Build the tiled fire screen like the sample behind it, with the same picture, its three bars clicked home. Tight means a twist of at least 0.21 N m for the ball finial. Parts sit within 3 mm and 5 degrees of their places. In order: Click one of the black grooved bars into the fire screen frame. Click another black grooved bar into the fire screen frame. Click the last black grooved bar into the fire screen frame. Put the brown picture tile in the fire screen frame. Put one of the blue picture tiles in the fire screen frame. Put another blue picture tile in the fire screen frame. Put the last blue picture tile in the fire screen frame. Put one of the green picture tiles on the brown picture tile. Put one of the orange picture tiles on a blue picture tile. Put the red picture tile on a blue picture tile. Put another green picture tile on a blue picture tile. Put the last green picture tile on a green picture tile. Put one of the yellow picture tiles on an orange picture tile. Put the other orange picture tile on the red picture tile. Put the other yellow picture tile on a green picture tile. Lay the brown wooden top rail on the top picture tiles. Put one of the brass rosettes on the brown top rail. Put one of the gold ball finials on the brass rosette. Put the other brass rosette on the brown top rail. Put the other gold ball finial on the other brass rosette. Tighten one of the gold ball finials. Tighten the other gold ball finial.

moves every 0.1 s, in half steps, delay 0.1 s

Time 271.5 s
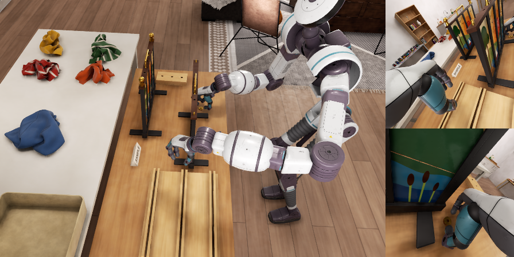C543 R533859692500600500420500560022t524529633i525588635m509554593e645838740 L505801528494600505576507435040t521472653i530412655m506411655e634744477

R498522500
R502522500
hold
hold
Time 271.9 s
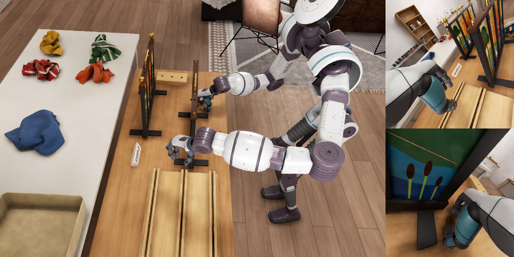C543 R533862693500600500420499560022t524529633i525587634m509554593e646839740 L505801528494600505576507435040t521472653i530412655m506411655e634744477

hold
R500498500
R500492500t500502500i500499501e495498505
Rt500505500i500496501e495498505
Ri500495500
